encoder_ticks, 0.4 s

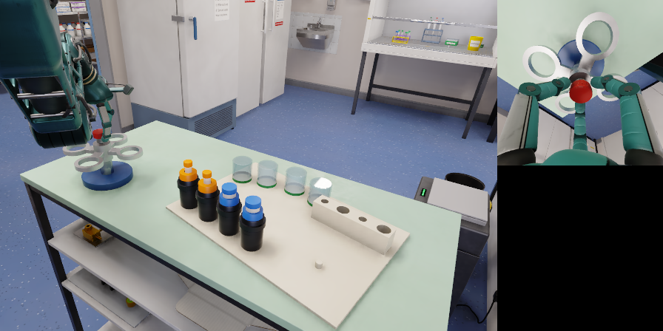R joints -49 34 79 -23 -81 -147, 456 376 143, -1 0 -100, -97 -23 1, 38, tips 0 -27 152, 25 14 152, -24 14 153. Torso joints 829. Base. Camera -122 -372 528, 78 39 -48, 46 -89 3
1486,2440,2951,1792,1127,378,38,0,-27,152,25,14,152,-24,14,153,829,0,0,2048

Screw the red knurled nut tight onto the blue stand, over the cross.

1509,2420,2986,1912,1173,191,17,0,-14,149,10,5,147,-8,5,147,829,0,0,2048
